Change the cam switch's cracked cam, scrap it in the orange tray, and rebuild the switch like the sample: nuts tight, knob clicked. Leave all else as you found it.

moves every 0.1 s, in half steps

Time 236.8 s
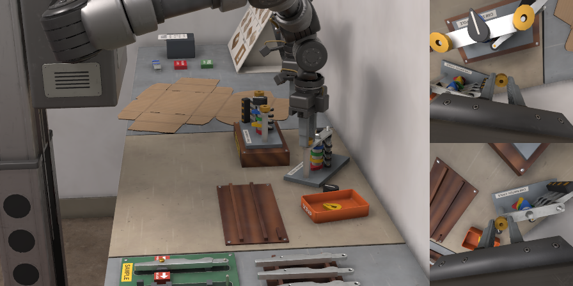C522 R548660640500600500561500579026e520556595 L547654693500600500540500592025e511561737

R500500500500608500500 L498498499
R500500500500608500500
R500500500500606500500
R500500500500606500500
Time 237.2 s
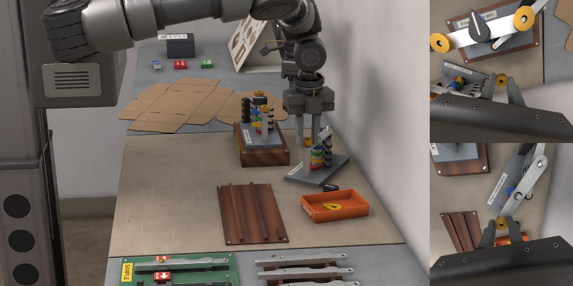C522 R548660640500600500599500513026e522562592 L546654693500600500540500592025e511561737

R500500500500608500500
R500500500500608500500
R500500500500608500500
R500500500500606500500e503516493
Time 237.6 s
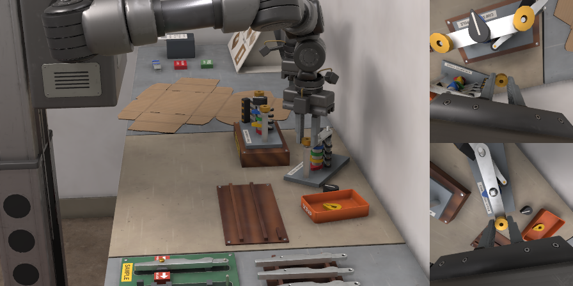C522 R548660640500600500578500438026e523568589 L546654693500600500540500592025e511561737

R500500500500606500500e502506496
R500500500500608500500e500498500
R500500500500608500500
R500500500500608500500e499500497
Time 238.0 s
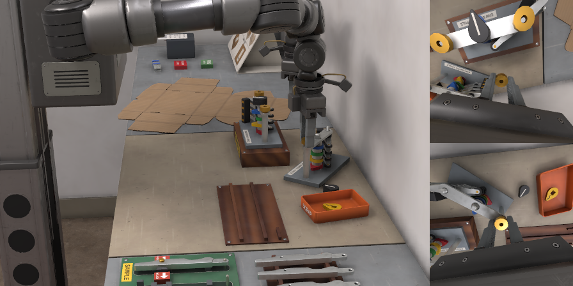C522 R548660640500600500511500401026e523569589 L546654693500600500540500592025e511561736

R500500500500608500500e500498500
R500500500500608500500e500496500
R500500500500608500500e500496500
R500500500500608500500e500498500
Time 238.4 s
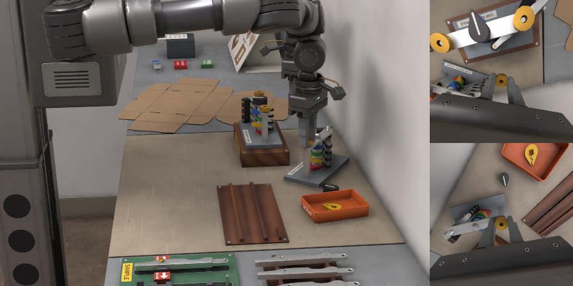C522 R548661640500600500436500423026e523569589 L546654693500600500540500592025e511561736

R500500500500606500500e501500498
R500500500500608500500e500502500
R500500500500608500500e500498500
R500500500500606500500e500500500
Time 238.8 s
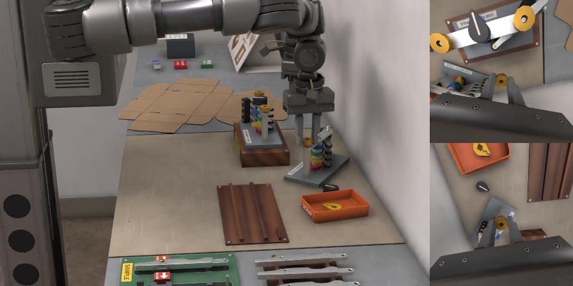C522 R548661640500600500400500491026e523569589 L546654693500600500540500592025e511561736

R498500499500608500500e500498500
R498500499500608500500
R498500499500608500500e500502500
R498500499500606500500e499496502
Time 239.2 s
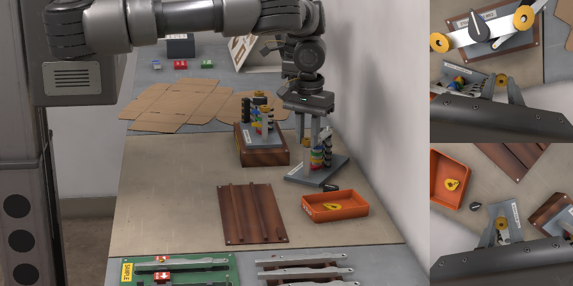C522 R548661640500600500424500565026e523569589 L546654693500600500540500592025e511561736

R498500499500606500500e499496502
R498500499500598500500
R498500499500582500500
R498500499500556500500
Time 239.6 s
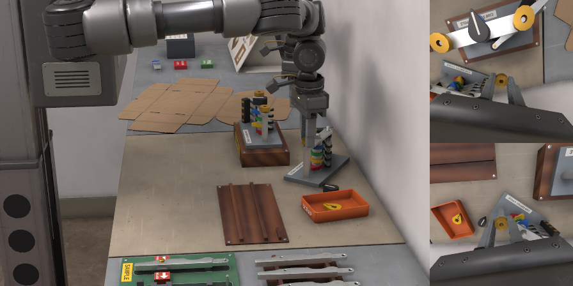C522 R548661640500600500483500599026e523570588 L546654693500600500540500592025e511561737

R498500499500526500500
hold
hold
R498500499500500500510
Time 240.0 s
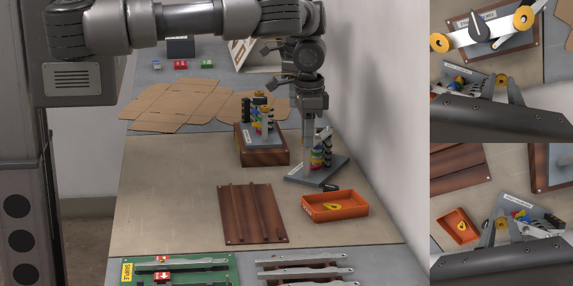C522 R548661640500600500495500600026e523571588 L546654693500600500540500592025e511561737

R498500499500500500507
hold
hold
R500498500500496500500
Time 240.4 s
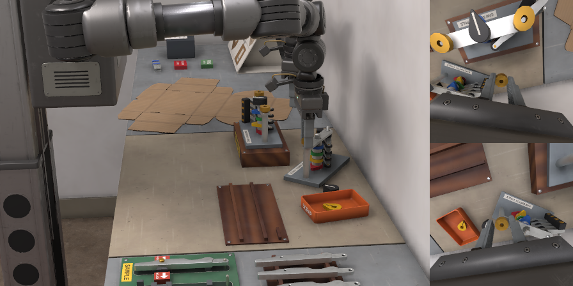C522 R548661640500600500495500600033e523572588 L546654693500600500540500592025e511561737

R500498500500474500500
R500500500500446500500e497482505
R500500500500420500500
R500498500500402500500
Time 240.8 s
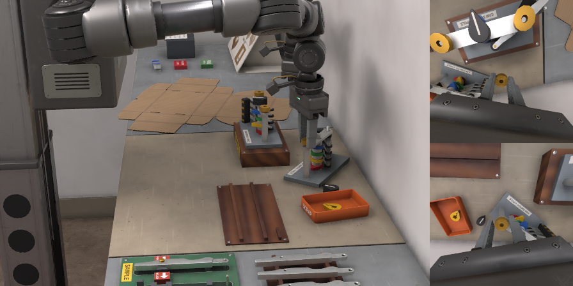C522 R548661640500600500460500592033e523569589 L546654693500600500540500592025e511562737

R500498500500394500500
R500500500500394500500e496472514
R500500500500394500500
R500500500500392500500
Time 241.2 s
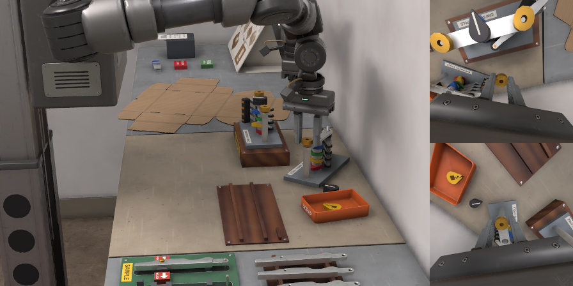C522 R548661640500600500407500537033e522563591 L546654693500600500540500592025e511561736

R499500502500392500500e493472514
R500498500500394500500
R498498499500392500500e495484506
R498500499500394500500
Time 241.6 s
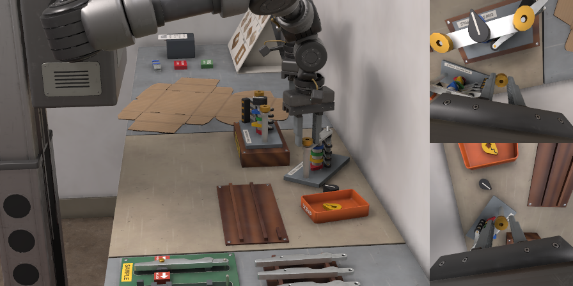C522 R548661640500600500409500459033e521558594 L546654693500600500540500592025e511561736

R501500498500394500500e500498500
R502498501500392500500e502504496
R500500500500392500500
R500500500500394500500e498498499
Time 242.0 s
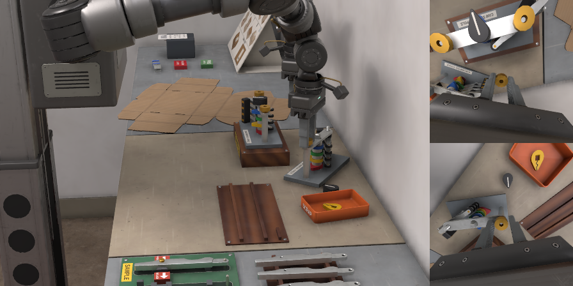C522 R548661640500600500465500406033e520558594 L546654693500600500540500592025e511561737

R500498500500394500500e502502496 L500498500
R498500499500392500500e502502496
R500500500502392501500e501500498
R500502500502394501500e499502497
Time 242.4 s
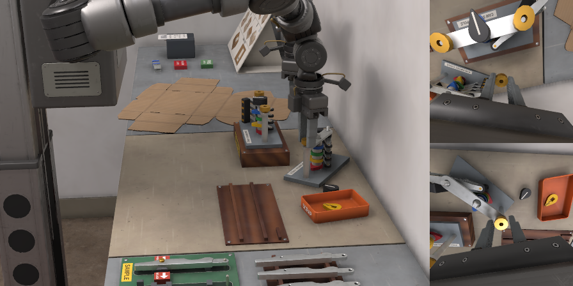C522 R548661640500600500542500409033e521558594 L546654693500600500540500592025e511561736

R500500500501392498500e499500497
R500498500501392498500e500500500
R500498500500392500500e500500500
R498500499500394500500
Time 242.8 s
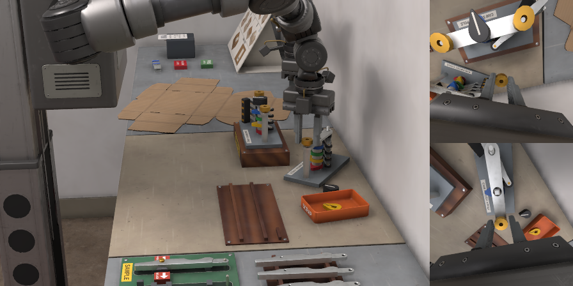C522 R548660640500600500594500466033e521558594 L546654693500600500540500592025e511561737

R498500499500394500500e499498502
R500498500500392500500e504506497
R500500500500392500500
R500502500500394500500e499500502
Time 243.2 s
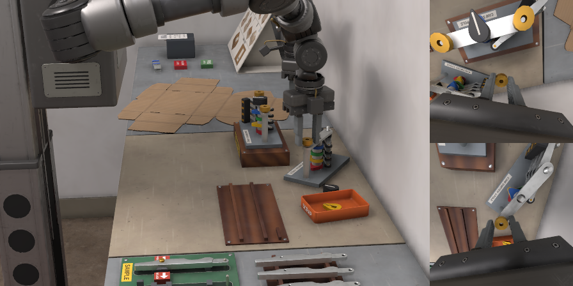C522 R548660640500600500590500543033e520557594 L547654693500600500540500592025e511561736

R498500499500394500500
R500498500500396500500
R500498500500410500500
R497500501500430500500
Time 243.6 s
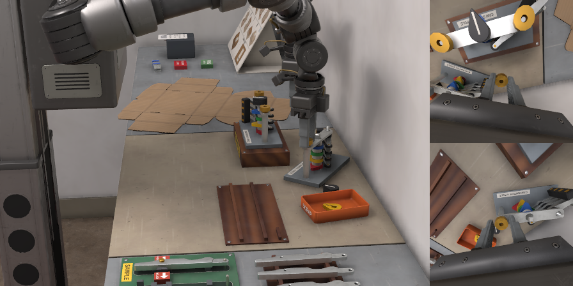C522 R548661640500600500538500593033e519555596 L546654693500600500540500592025e511561737

R500500500500460500500
hold
hold
hold
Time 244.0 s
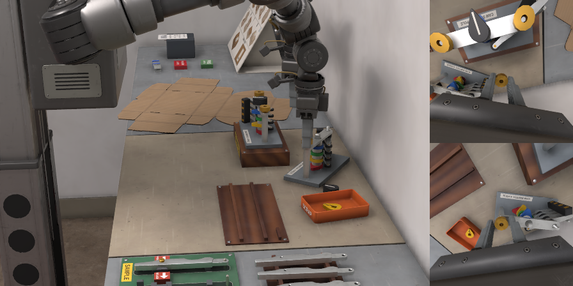C522 R548661640500600500521500598033e519554597 L546654693500600500540500592025e511561737

R498498499500500500487
hold
R500500500
hold
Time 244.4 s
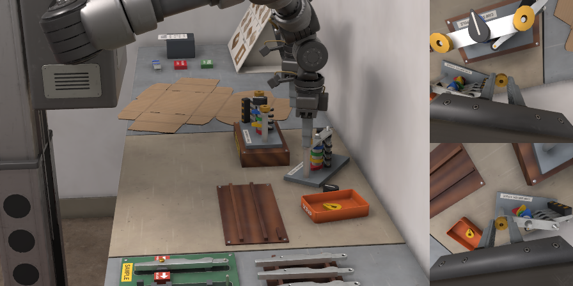C522 R548660640500600500520500598026e519553597 L546654693500600500540500592025e511561737

R500500500500504500500
R500500500500528500500
R500500500500554500490
R500500500500580500500
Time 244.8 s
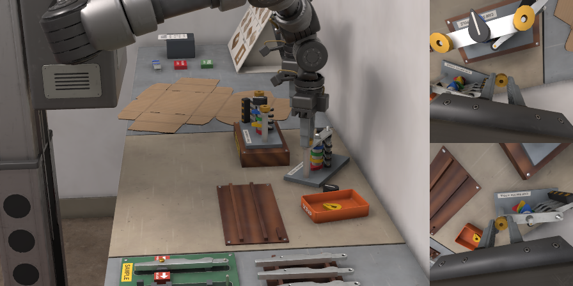C522 R548660640500600500546500589025e519555596 L546654693500600500540500592025e511561737

R500500500500598500500
R500500500500606500500
R500502500500606500500
R500502500500608500500
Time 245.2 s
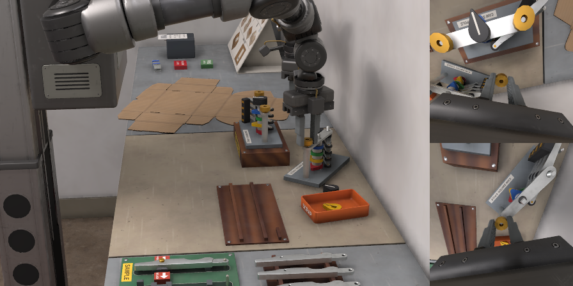C522 R548660640500600500595500531025e521560592 L546654693500600500540500592025e511561737

R500502500500606500500
R500502500500608500500
R498502499500608500500
R498502499500608500500
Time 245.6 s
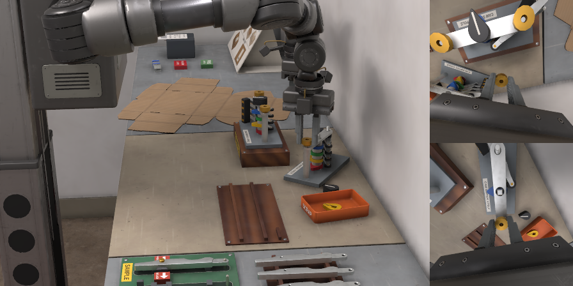C522 R548661640500600500589500454025e522566590 L546654693500600500540500592025e511561737

R498500499500608500500e503518495
R498500499500608500500e501508498
R498500499500608500500e500502500
R498502499500608500500e500504500
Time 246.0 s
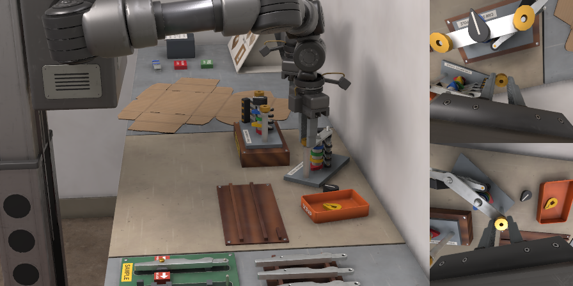C522 R548661640500600500530500404025e523569589 L546654693500600500540500592025e511561737

R498502499500606500500e499498502
R498502499500608500500e500500500
R498502499500606500500e502500501
R498500499500608500500e502504496
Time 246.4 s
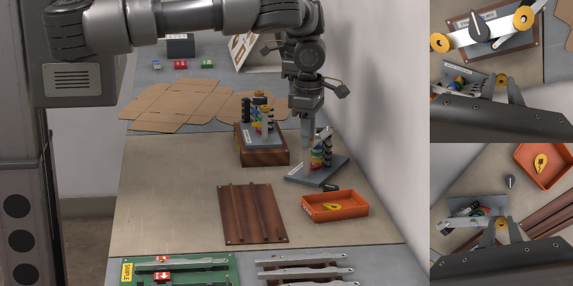C522 R548661640500600500453500412025e523568589 L547654693500600500539500592025e511561736

R498500499500608500500e500502500
R498500499500608500500e499500502
R497500501500608500500e500500500
R499500502500608500500e499498502
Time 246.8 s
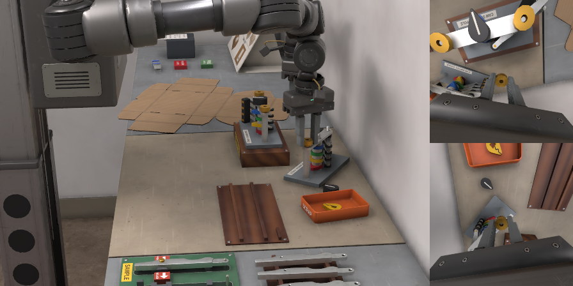C522 R548661640500600500404500472025e523569589 L546654693500600500540500592025e511561736

R499502502500608500500
R499502502500608500500e500502500
R500502500500608500500e500498500
R500500500500608500500e500496500
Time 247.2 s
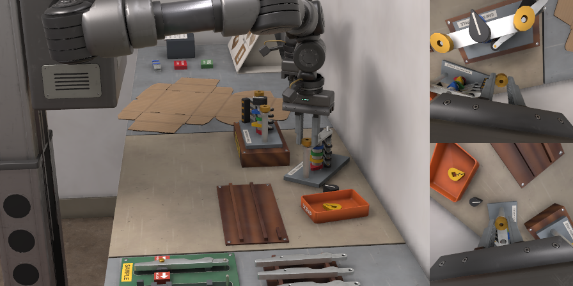C522 R548661640500600500413500549025e523569589 L546654693500600500540500592025e511561737

R500500500500608500500e500498500
R500500500500608500500e500502500
R500500500500604500500
R500500500500590500500
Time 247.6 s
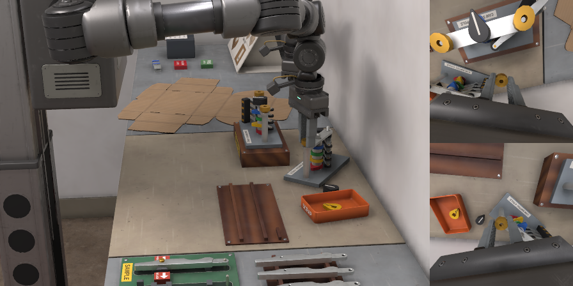C522 R548661640500600500471500596025e523570589 L546654693500600500540500592025e511561737

R500500500500570500500e502514496
R500500500500540500500
R500500500500514500500
hold
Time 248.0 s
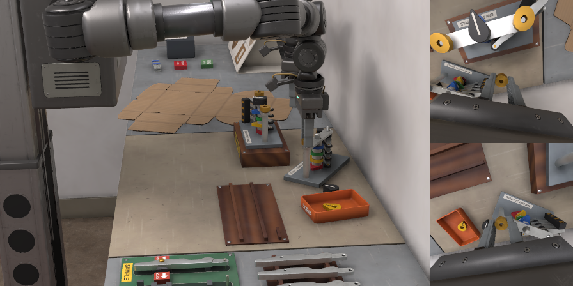C522 R548661640500600500496500600025e523572588 L546654693500600500540500592025e511561736

hold
R500500500500500500510
R500500500500500500508
hold
hold
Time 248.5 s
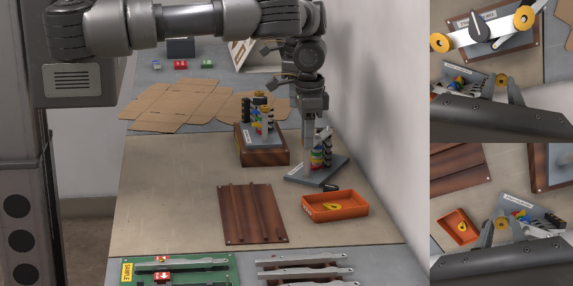C522 R548661640500600500496500600033e523572588 L546654693500600500540500592025e511561736

R500500500500486500500
R500500500500460500500
R500500500500432500500
R498500499500410500500e497476505
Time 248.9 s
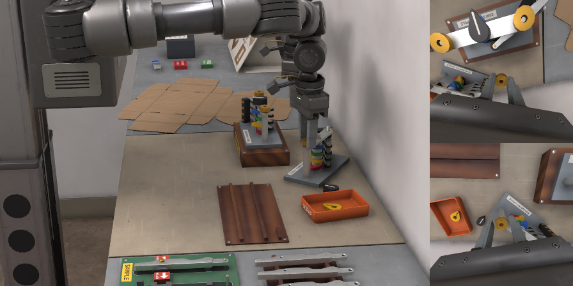C522 R548661640500600500461500592033e523571589 L546654693500600500540500592025e511561736

R498500499500396500500
R500498500500392500500
R500498500500392500500e496472509
R500500500500394500500
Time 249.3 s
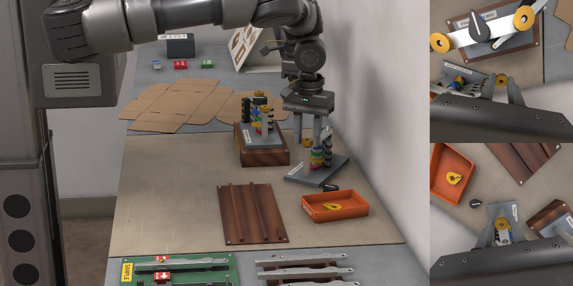C522 R548661640500600500407500537033e522565590 L546654693500600500540500592025e511561736

R500500500500392500500
R500500500500394500500e492470512
R500498500500394500500
R498498499500392500500e495482506
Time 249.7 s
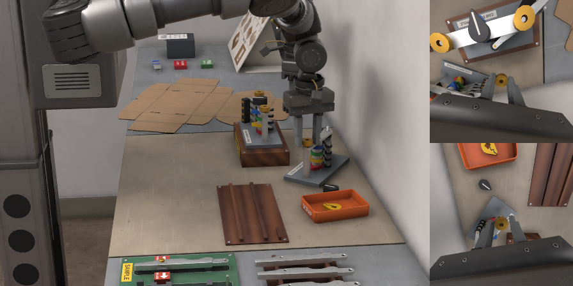C522 R548661640500600500408500460033e521559594 L546654693500600500540500592025e511561736

R500498500502392501500
R500500500500394500500e500498500
R500500500500392500500e502504496
R500502500500392500500
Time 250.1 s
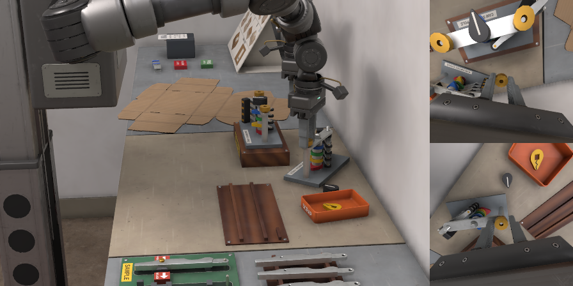C522 R548661640500600500464500407033e521558594 L546654693500600500540500592025e511561737

R500500500500392500500e500498500
R500498500500394500500e503506495
R498500499500394500500
R500500500500392500500e499498497
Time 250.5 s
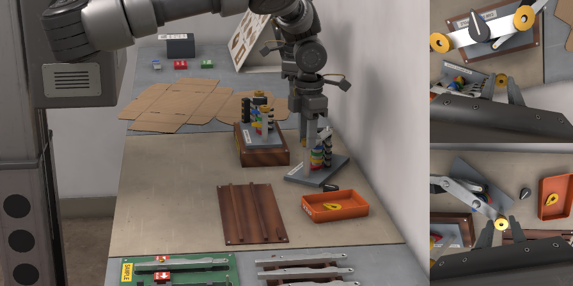C522 R548661640500600500541500409033e521558594 L546654693500600500540500592025e511561736

R500498500500392500500e499500497
R500500500502392501500e502500496
R500500500502394501500e501500498
R500500500500394500500e501500498
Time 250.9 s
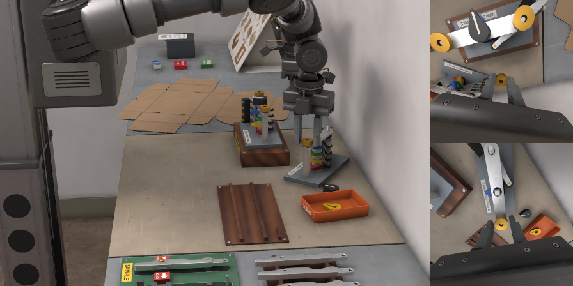C522 R548661640500600500594500465033e521558594 L546654693500600500540500592025e511561736

R498502499500394500500e500500500
R500498500501392498500e501500498
R500500500500392500500e499500497
R500498500500392500500e499498502
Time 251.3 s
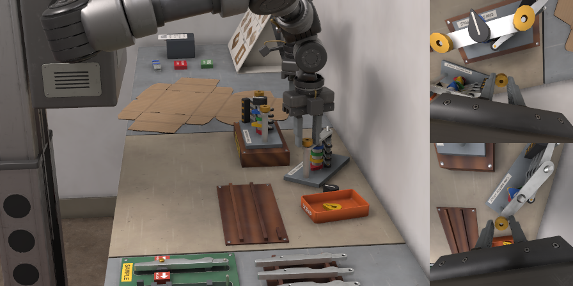C522 R548661640500600500591500542033e521558594 L546654693500600500540500592025e511561736

R500498500500392500500
R500500500500392500500
R498500499500404500500
R497498501500420500500
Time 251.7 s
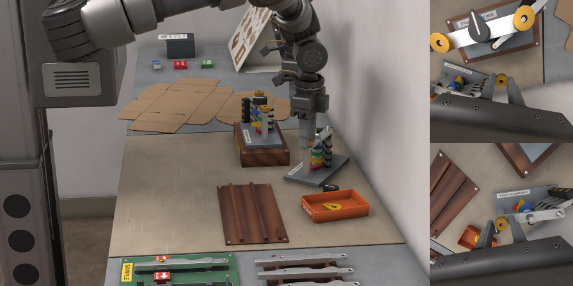C522 R548661640500600500538500592033e519555596 L546654693500600500540500592025e511561736

R500500500500446500500
R500500500500474500500
hold
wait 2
R500500500500500500487
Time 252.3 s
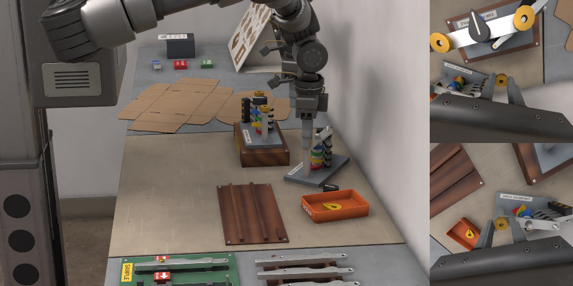C522 R548661640500600500521500598033e519553598 L546654693500600500540500592025e511561736

hold
hold
hold
R500500500500516500500
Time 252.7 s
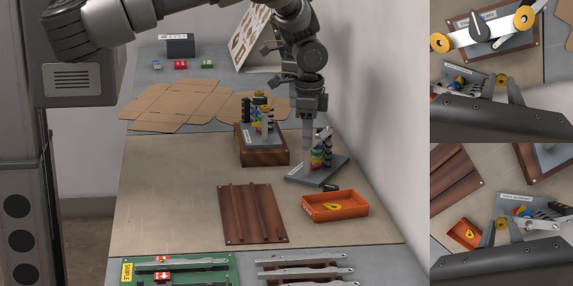C522 R548661640500600500521500598026e519553598 L546654693500600500540500592025e511561736

R500500500500540500500
R500500500500566500490
R500500500500590500500
R500500500500604500500
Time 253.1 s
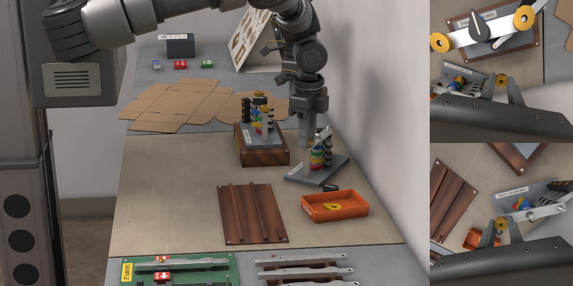C522 R548661640500600500562500579026e520556595 L546654693500600500540500592025e511561736

R500500500500608500500
R500500500500608500500
R500500500500606500500
R500500500500606500500
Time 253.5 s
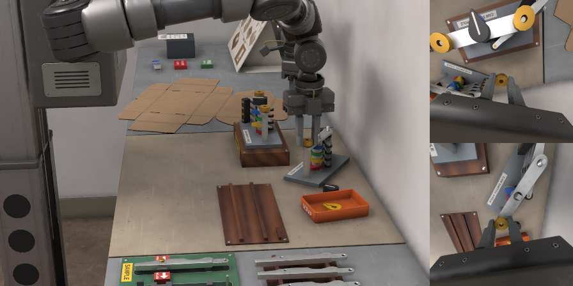C522 R548661640500600500599500511026e522562592 L546654693500600500540500592025e511561736

R500500500500606500500
R500500500500608500500
R498500499500608500500
R498500499500608500500e503518493
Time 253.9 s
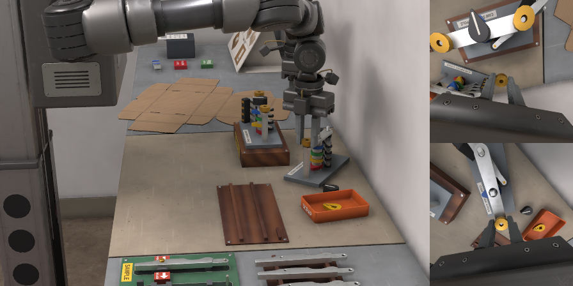C522 R548661640500600500578500437026e523568589 L546654693500600500540500592025e511561736

R498500499500606500500e500504500
R498500499500608500500
R498500499500608500500e500502500
R500500500500608500500e499494502
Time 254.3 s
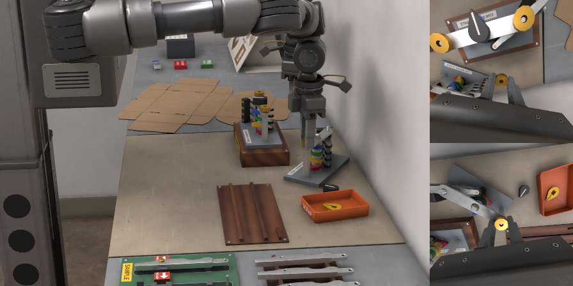C522 R548661640500600500510500401026e523569589 L546654693500600500540500592025e511561737

R500500500500606500500e499498502
R500500500500606500500e499498502
R500500500500608500500
R500500500500608500500e500500500
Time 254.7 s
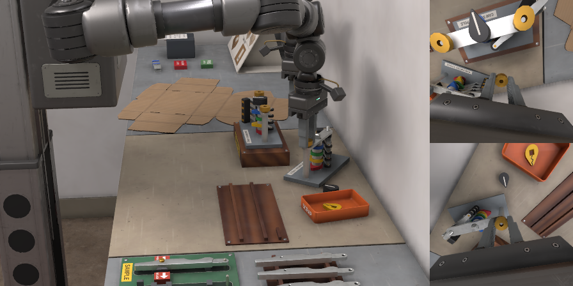C522 R548661640500600500437500423026e523569589 L546654693500600500540500592025e511561736

R500500500500608500500e500498500
R500500500500608500500e499496502
R500500500500608500500e500498500
R500500500500606500500e500500500
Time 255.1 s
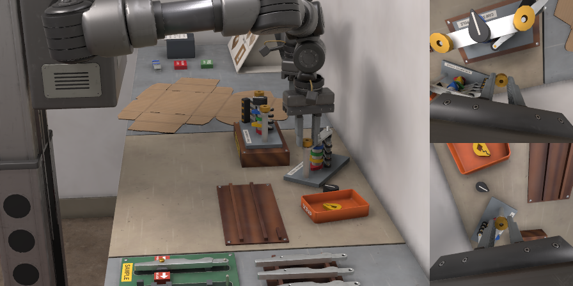C522 R548661640500600500400500491026e523569589 L546654693500600500540500592025e511561736

R500500500500606500500e500502500
R500500500500608500500e500502500
R500500500500608500500e500498500
R500500500500608500500e501502498
